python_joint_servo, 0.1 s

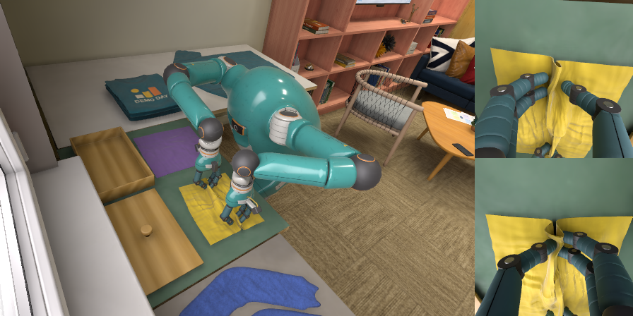R joints 143 9 -85 74 -74 82 88, 394 215 16, -1 1 -100, -99 -12 1, 0, tips 0 -5 143, 12 14 145, -12 8 145. L joints 130 120 -92 131 -77 86 45, 373 387 24, -3 0 -100, 99 12 -3, 18, tips 0 19 145, 12 -16 147, -12 -16 147. Torso joints 241. Base. Camera 725 820 724, -46 -62 -64, -86 49 14
right.servo_j([2.496, 0.150, -1.481, 1.300, -1.293, 1.440, 1.538])
right.gripper.move(0.000)
right.move_thumb(0.000, -0.005, 0.143)
right.move_index(0.012, 0.014, 0.145)
right.move_middle(-0.012, 0.008, 0.145)
left.servo_j([2.273, 2.092, -1.613, 2.284, -1.338, 1.495, 0.780])
left.gripper.move(0.018)
left.move_thumb(0.000, 0.019, 0.145)
left.move_index(0.012, -0.016, 0.147)
left.move_middle(-0.012, -0.016, 0.147)
torso.move(0.241)
base.move(0.000, 0.000, 0.000)

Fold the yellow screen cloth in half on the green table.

right.servo_j([2.491, 0.145, -1.487, 1.298, -1.297, 1.437, 1.539])
right.gripper.move(0.002)
right.move_thumb(0.000, -0.007, 0.144)
right.move_index(0.012, 0.017, 0.146)
left.servo_j([2.271, 2.071, -1.610, 2.252, -1.325, 1.503, 0.770])
left.gripper.move(0.026)
left.move_thumb(0.000, 0.022, 0.146)
left.move_index(0.012, -0.021, 0.147)
left.move_middle(-0.012, -0.021, 0.147)
